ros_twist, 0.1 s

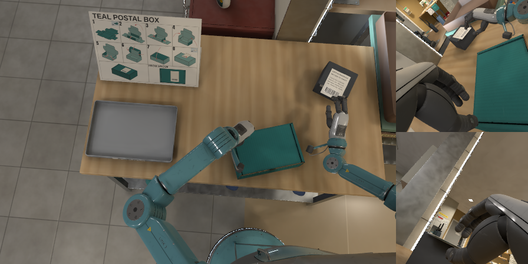R 624 -265 84, 90 -8 -42, 39 -25 89, 29, tips 15 25 124, 21 69 125, 4 69 125. L 492 98 165, 1 0 -100, -66 75 0, 27, tips 15 -26 125, 21 -68 125, 4 -68 125. Base. Camera 183 267 1249, 31 -3 -95, -8 -100 0

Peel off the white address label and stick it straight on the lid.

right_twist: {linear: {x: 0.089, y: -0.021, z: -0.013}, angular: {x: -0.02, y: -0.03, z: 0.02}}
right_gripper: {position: 0.029}
right_thumb: {thumb_x: 0.000, thumb_y: 0.000, thumb_z: 0.000}
right_index: {index_x: 0.000, index_y: 0.000, index_z: 0.000}
right_middle: {middle_x: 0.000, middle_y: 0.000, middle_z: 0.000}
left_twist: {linear: {x: 0.000, y: 0.000, z: 0.000}, angular: {x: 0.00, y: 0.00, z: 0.00}}
left_gripper: {position: 0.027}
left_thumb: {thumb_x: 0.000, thumb_y: 0.000, thumb_z: 0.000}
left_index: {index_x: 0.000, index_y: 0.000, index_z: 0.000}
left_middle: {middle_x: 0.000, middle_y: 0.000, middle_z: 0.000}
cmd_vel: {linear: {x: 0.000, y: 0.000}, angular: {z: 0.00}}
